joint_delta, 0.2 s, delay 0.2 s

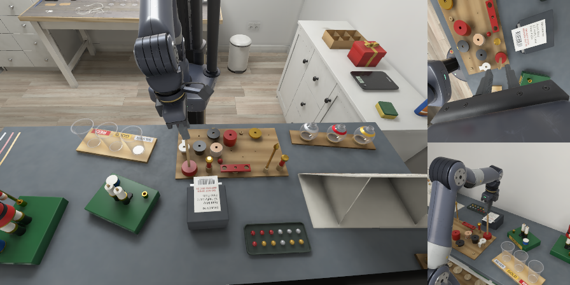R joints -23 30 71 10 78 -89, 492 221 230, -6 16 -99, 94 33 0, 30. Torso joints 511. Base. Camera 839 378 667, -59 -13 -79, -25 97 3

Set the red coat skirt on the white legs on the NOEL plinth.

R501503506500493498490
